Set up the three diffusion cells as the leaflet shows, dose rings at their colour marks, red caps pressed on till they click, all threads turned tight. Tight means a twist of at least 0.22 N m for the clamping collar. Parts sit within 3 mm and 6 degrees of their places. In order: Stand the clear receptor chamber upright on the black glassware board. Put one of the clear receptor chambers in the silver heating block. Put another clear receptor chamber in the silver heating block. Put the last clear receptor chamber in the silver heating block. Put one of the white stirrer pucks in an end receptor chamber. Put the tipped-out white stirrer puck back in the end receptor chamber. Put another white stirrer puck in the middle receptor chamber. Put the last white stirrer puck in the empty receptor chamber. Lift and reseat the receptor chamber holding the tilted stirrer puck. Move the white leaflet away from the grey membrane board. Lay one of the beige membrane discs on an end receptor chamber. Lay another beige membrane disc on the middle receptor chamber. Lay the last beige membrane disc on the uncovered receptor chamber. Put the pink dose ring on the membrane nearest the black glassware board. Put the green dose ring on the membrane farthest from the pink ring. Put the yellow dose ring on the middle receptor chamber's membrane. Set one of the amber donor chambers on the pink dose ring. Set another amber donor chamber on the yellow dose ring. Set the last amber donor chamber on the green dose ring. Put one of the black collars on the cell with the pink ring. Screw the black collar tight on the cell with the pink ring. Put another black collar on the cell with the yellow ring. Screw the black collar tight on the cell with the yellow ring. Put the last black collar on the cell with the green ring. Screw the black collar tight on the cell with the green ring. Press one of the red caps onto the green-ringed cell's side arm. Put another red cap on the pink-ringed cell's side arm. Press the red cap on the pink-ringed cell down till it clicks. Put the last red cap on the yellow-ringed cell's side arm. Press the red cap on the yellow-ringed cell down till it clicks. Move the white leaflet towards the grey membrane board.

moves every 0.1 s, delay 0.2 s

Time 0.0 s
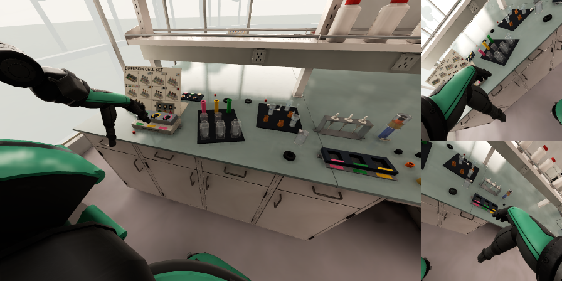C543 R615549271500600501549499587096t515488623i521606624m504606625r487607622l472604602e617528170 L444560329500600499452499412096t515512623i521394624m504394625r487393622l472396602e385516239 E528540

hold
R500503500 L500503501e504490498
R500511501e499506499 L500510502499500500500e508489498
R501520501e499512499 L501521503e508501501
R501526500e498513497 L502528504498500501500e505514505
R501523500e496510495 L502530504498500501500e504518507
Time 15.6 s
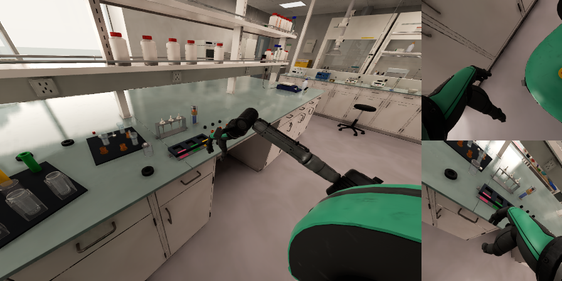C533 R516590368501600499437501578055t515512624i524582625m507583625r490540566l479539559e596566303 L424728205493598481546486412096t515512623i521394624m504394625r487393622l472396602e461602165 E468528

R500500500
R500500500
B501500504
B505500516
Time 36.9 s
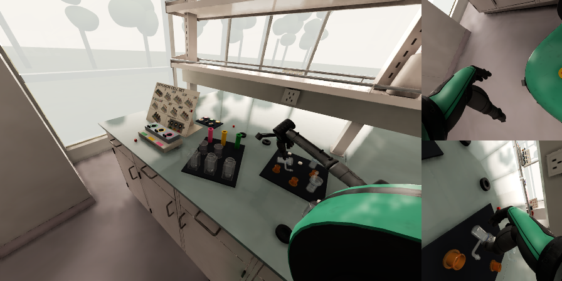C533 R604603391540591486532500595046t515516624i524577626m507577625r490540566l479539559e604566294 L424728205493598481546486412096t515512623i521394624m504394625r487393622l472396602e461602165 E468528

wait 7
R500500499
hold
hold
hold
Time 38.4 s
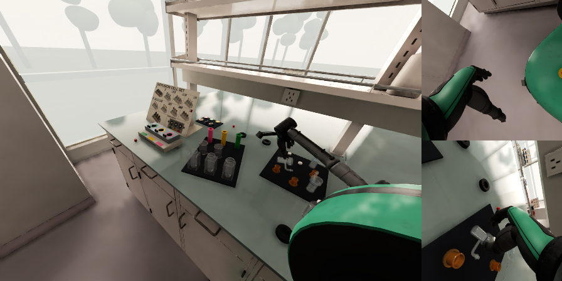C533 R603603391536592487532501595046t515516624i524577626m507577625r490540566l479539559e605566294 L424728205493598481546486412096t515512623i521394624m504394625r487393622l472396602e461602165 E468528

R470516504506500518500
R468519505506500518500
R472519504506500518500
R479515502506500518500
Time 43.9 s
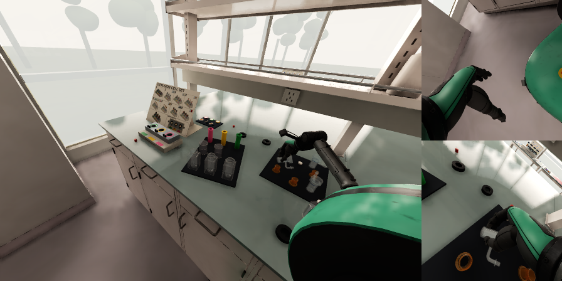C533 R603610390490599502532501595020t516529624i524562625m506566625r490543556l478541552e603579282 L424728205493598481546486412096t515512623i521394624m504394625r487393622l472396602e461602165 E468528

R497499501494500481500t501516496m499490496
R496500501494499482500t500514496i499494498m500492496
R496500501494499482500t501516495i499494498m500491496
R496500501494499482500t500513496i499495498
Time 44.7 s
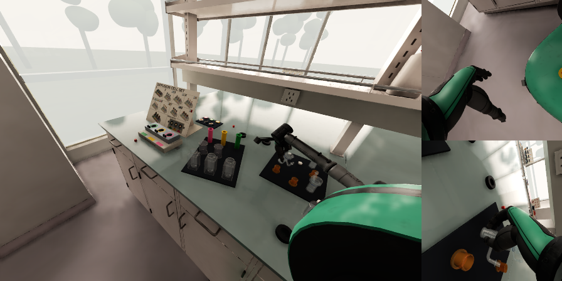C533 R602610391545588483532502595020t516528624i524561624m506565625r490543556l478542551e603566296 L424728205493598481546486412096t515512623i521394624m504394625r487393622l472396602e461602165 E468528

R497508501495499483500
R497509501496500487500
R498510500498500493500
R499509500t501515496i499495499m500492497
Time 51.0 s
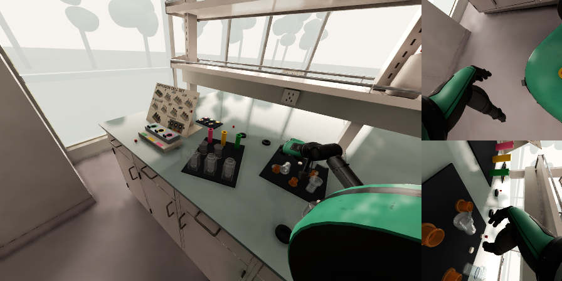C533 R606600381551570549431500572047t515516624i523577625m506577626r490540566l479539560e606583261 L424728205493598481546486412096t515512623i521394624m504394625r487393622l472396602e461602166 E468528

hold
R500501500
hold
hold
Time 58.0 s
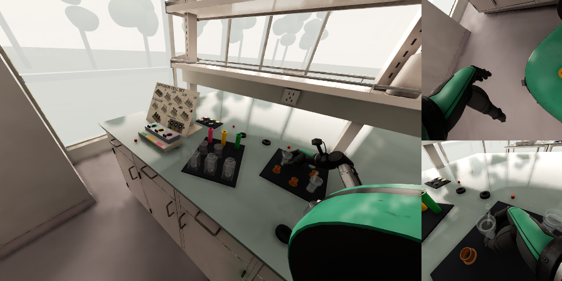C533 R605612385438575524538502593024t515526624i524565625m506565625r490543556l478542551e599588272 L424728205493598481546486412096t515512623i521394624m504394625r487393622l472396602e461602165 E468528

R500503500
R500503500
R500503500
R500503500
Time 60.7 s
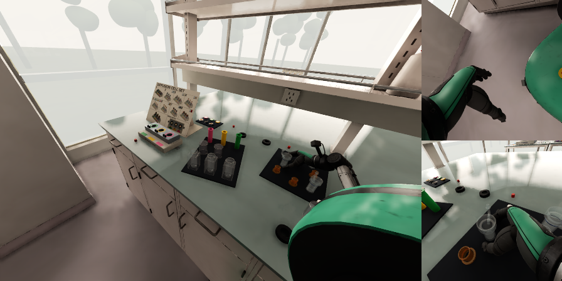C533 R606614385438575524538502593051t515514624i523579625m506581626r490541565l478539558e599588272 L424728205493598481546486412096t515512623i521394624m504394625r487393622l472396602e461602165 E468528

R512492496
R515485495
R516479494
R514473495
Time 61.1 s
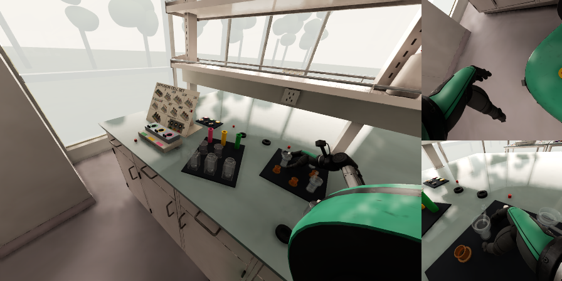C533 R610611383438575524538502593050t515514624i523579625m506579625r490540566l478539559e601586271 L424728205493598481546486412096t515512623i521394624m504394625r487393622l472396602e461602165 E468528

R510471497
R505473498
R503479499
R501489499
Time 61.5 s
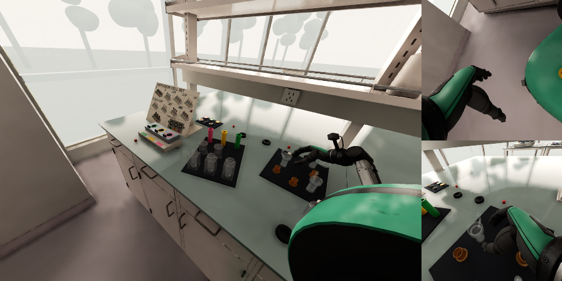C533 R615602382438575524538502593050t515514624i523579625m506579625r490540566l478539559e603584272 L424728205493598481546486412096t515512623i521394624m504394625r487393622l472396602e461602165 E468528

hold
hold
hold
hold
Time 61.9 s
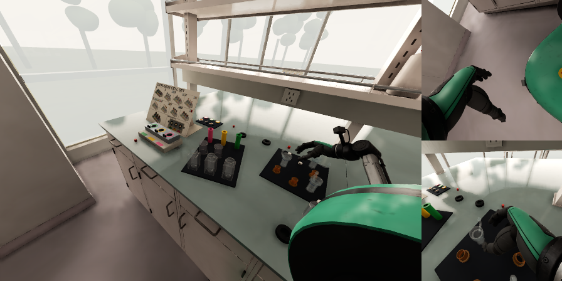C533 R616596381438575524538502593050t515514624i523579625m506579625r490540566l478539559e605582272 L424728205493598481546486412096t515512623i521394624m504394625r487393622l472396602e461602165 E468528

R498490502499502498500t500497500i500503500m500503500
R495482504498505495500
R490488511496508492500
R484502519495510490500
R482508528494512489500
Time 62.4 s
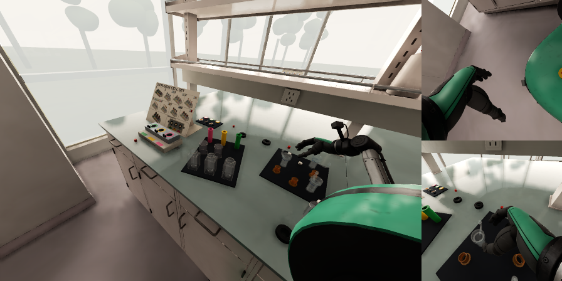C533 R615592382442578525542502591055t515512624i523582625m506582625r490540566l478539559e605581272 L424728205493598481546486412096t515512623i521394624m504394625r487393622l472396602e461602165 E468528

R482507533494512489500
R485497534494512489500
R488488532493511489500e505467533
R492485523494509491500e504468528
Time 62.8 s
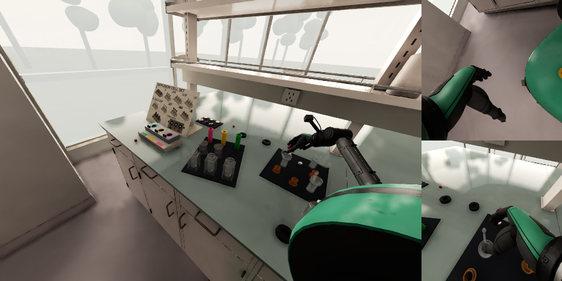C533 R608595396461589525558502581056t515512624i523582625m506582625r490540566l478539559e607574281 L424728205493598481546486412096t515512623i521394624m504394625r487393622l472396602e461602165 E468528

R496489514496507494500e502477518
R499494506498505497500
hold
hold
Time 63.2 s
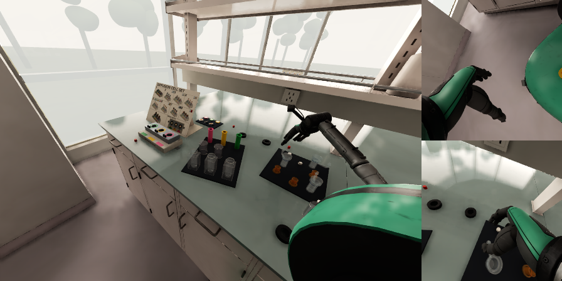C533 R606590403472593523566501575056t515512624i523582625m506582625r490540566l478539559e608565289 L424728205493598481546486412096t515512623i521394624m504394625r487393622l472396602e461602165 E468528

hold
B503502498
B511507491
B523515482
B532521475
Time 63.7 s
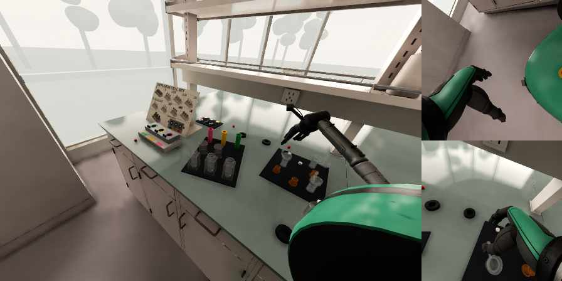C533 R606590403473593523567501574056t515512624i523582625m506582625r490540566l478539559e608564290 L424728205493598481546486412096t515512623i521394624m504394625r487393622l472396602e461602165 E468528

B537524471
B537524471
B532521475
B522514483
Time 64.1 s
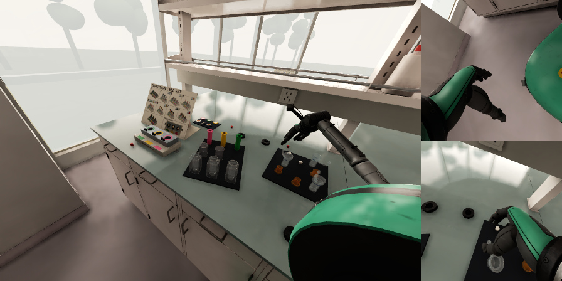C533 R606590403473593523567501574056t515512624i523582625m506582625r490540566l478539559e609564289 L424728205493598481546486412096t515512623i521394624m504394625r487393622l472396602e462602165 E468528

B511507491
B509507491
B516514482
B528523471
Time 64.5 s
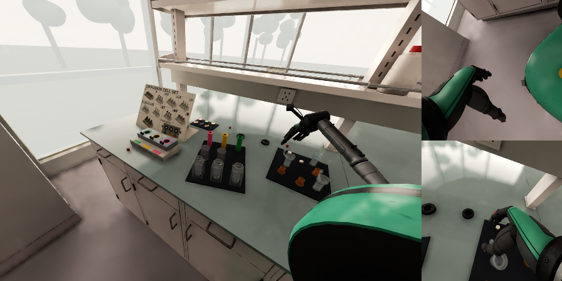C533 R606590403473594523567501574056t515512624i523582625m506582625r490540566l478539559e609564289 L424728204493598480546486412096t515512623i521394624m504394625r487393622l472396602e461602165 E468528

B535528464
B537529463
B532525467
B523518476
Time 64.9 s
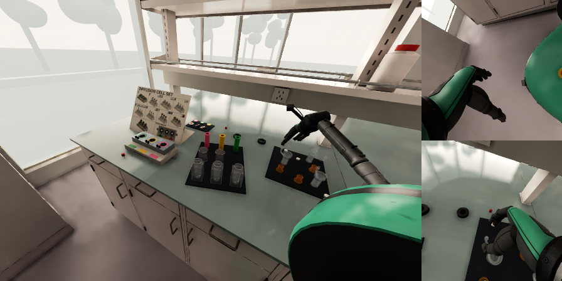C533 R606590403473593523567501574056t515512624i523582625m506582625r490540566l478539559e608564289 L425728205493598481546486412096t515512623i521394624m504394625r487393622l472396602e459602167 E468528

B512509487
B509509488
B515517478
B526528464
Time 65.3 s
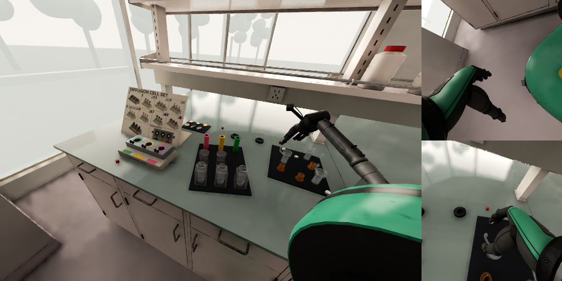C533 R606590403473594523567501574056t515512624i523582625m506582625r490540566l478539559e609564289 L425728204493598480546486412096t515512623i521394624m504394625r487393622l472396602e462602165 E468528

B533534457
B535535456
B529529462
B519519474
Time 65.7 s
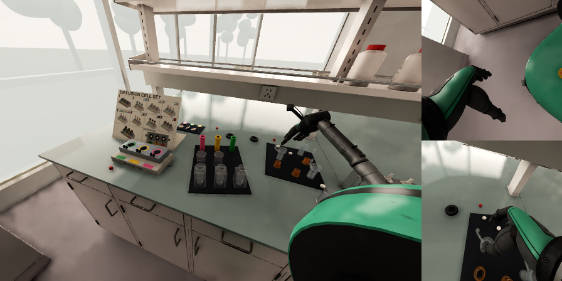C533 R606590403473593523567501574056t515512624i523582625m506582625r490540566l478539559e608564289 L424728205493598481546486412096t515512623i521394624m504394625r487393622l472396602e458602167 E468528

B509510486
B509512483
B516523469
B525535454
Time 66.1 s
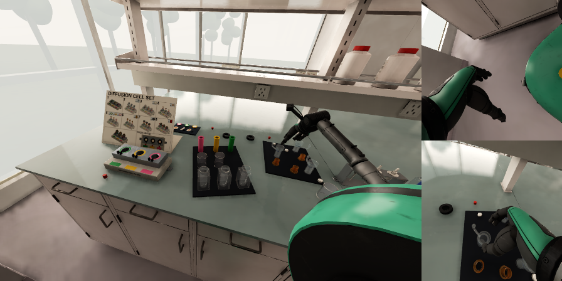C533 R606590403473593523567501574056t515512624i523582625m506582625r490540566l478539559e609564289 L424728204493598480546486412096t515512623i521394624m504394625r487393622l472396602e462602165 E468528

B529540448
B528539450
B522530461
B512516478
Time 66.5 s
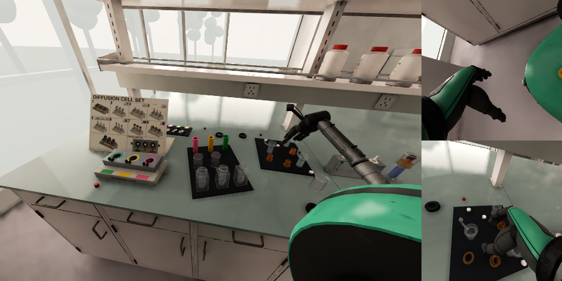C533 R607589403473593523567501574056t515512624i523582625m506582625r490540566l478539559e609564288 L425728205493598481546486412096t515512623i521394624m504394625r487393622l472396602e459602166 E468528

hold
hold
R502500499
hold
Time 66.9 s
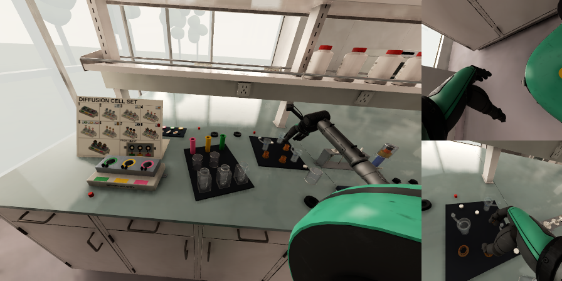C533 R606590403473593523567501574056t515512624i523582625m506582625r490540566l478539559e608564289 L424728204493598480546486412096t515512623i521394624m504394625r487393622l472396602e461602165 E468528

hold
hold
hold
hold
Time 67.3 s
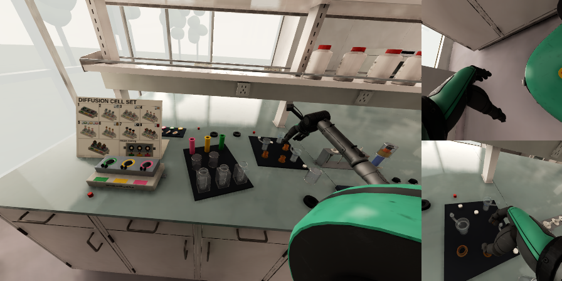C533 R606590403473593523567501574056t515512624i523582625m506582625r490540566l478539559e609564290 L424728205493598481546486412096t515512623i521394624m504394625r487393622l472396602e462602165 E468528

hold
hold
R503498502497503497500
R510499503495506494500
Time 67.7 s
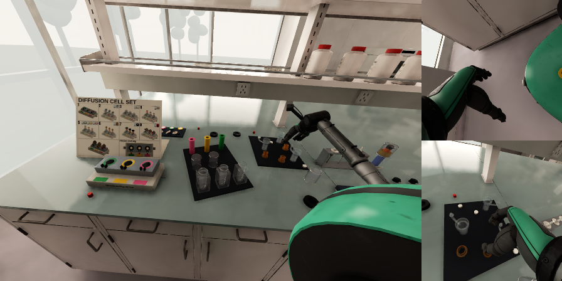C533 R606590403473593523567501574056t515512624i523582625m506582625r490540566l478539559e608564290 L424728205493598481546486412096t515512623i521394624m504394625r487393622l472396602e461602165 E468528

R522508503492509491500
R530519499490510490500
R531515492489511489500
R526506485489511490500
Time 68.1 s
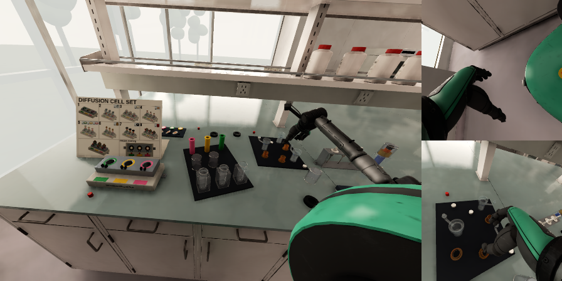C533 R611591404481596518573501569056t515512624i523582625m506582625r490540566l478539559e609559293 L424728205493598481546486412096t515512623i521394624m504394625r487393622l472396602e461602165 E468528

R517498485490509491500
R510496489492507494500
R504496494495504496500
R501498498497502498500e500489503
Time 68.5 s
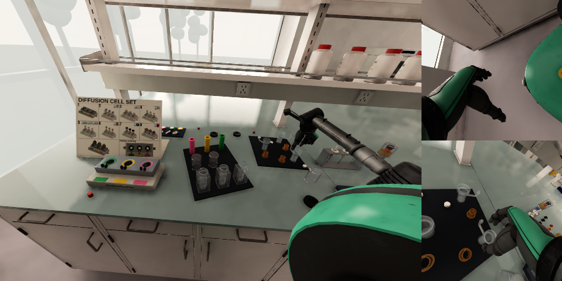C533 R622595398498600504583500556056t515512624i523582625m506582625r490540566l478539559e609551296 L424728205493598481546486412096t515512623i521394624m504394625r487393622l472396602e461602165 E468528

R500500499499501499500
hold
hold
hold
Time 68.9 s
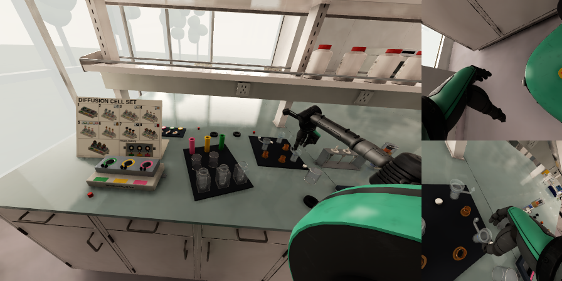C533 R623594397500600500584500554056t515512624i523582625m506582625r490540566l478539559e609548297 L424728205493598481546486412096t515512623i521394624m504394625r487393622l472396602e461602165 E468528

hold
R501507499
R502514498499500500500
R501516498
R500512499
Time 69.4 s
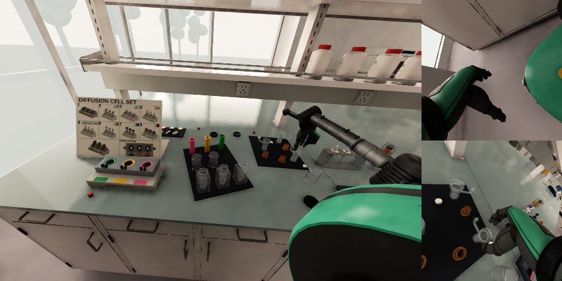C533 R623595396500600500584500554056t515512624i523582625m506582625r490540566l478539559e609549297 L424728205493598481546486412096t515512623i521394624m504394625r487393622l472396602e461602165 E468528

R500508500
R500505500
hold
hold
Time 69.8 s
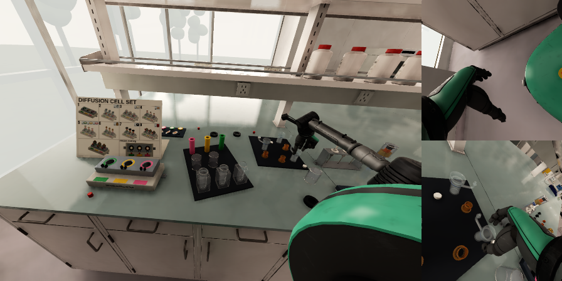C533 R624601396500600499584500554056t515512624i523582625m506582625r490540566l478539559e608551297 L424728205493598481546486412096t515512623i521394624m504394625r487393622l472396602e461602165 E468528

hold
Rt500506500i500494500m500494500
R500500500t500512500i500489500m500489500
Rt500512500i500488500m500488500
Rt500501500i500499500m500499500
